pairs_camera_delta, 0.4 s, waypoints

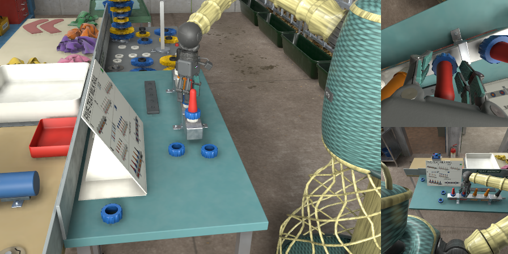R -6 -120 1433, -1 87 50, -47 43 -77, 64. Base. Camera 717, 2 -87 -50

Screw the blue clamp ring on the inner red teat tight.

position x=+0 y=+0 z=+0 rotation rx=+0.6 ry=-30.6 rz=-17.5
